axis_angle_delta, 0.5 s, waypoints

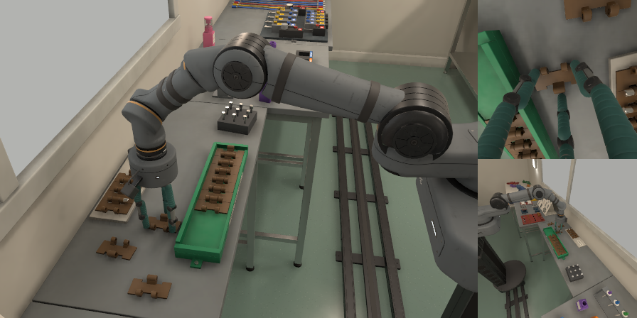R 696 -33 18, 0 0 -100, 88 48 0, 59. Base. Camera 387 637 721, 14 -79 -59, -98 -18 0

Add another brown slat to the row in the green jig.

position: 0.0 0.0 0.0; rotation: 0.18 -0.98 0.01 0.4; gripper: 4.4
base: 0.0 0.0 0.0
